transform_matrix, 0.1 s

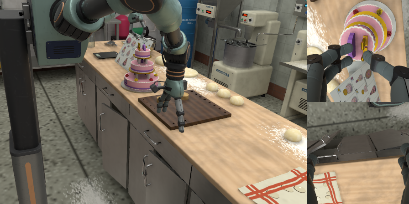R 360 -359 267, 0 0 -100, 0 100 0, 126, tips 0 -75 146, 12 74 147, -12 74 147. L 610 568 345, 24 -8 -97, -93 26 -25, 15, tips 0 17 145, 12 -15 146, -12 -16 147. Base. Camera -87 -1132 727, 40 82 -41, 91 -41 6
right matrix: -1.000 0.000 -0.002 0.360 0.000 1.000 0.000 -0.359 0.002 0.000 -1.000 0.267; gripper: 0.126; thumb: 0.000 -0.075 0.146; index: 0.012 0.074 0.147; middle: -0.012 0.074 0.147
left matrix: -0.274 -0.932 0.236 0.610 -0.962 0.262 -0.079 0.568 0.012 -0.248 -0.969 0.345; gripper: 0.015; thumb: 0.000 0.017 0.145; index: 0.012 -0.015 0.146; middle: -0.012 -0.016 0.147
base: 0.000 0.000 0.000

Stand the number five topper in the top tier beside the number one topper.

right matrix: -1.000 0.000 -0.002 0.360 0.000 1.000 0.001 -0.359 0.002 0.001 -1.000 0.266
left matrix: -0.274 -0.932 0.236 0.607 -0.962 0.263 -0.079 0.568 0.012 -0.249 -0.969 0.345; gripper: 0.035; thumb: 0.000 0.030 0.145; index: 0.012 -0.028 0.146; middle: -0.012 -0.029 0.147
